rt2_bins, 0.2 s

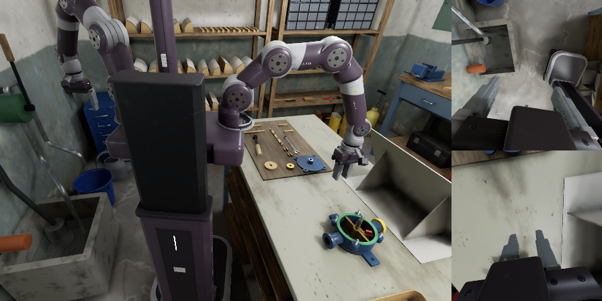R 61 -614 108, -1 -1 -100, 33 -94 0, 32. L 238 498 263, 0 0 -100, 0 -100 0, 94. Base. Camera -704 -206 716, 82 6 -56, 8 -100 2

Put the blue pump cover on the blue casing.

0 170 141 127 128 128 126 167 128 128 128 128 128 128 0 128 128 128
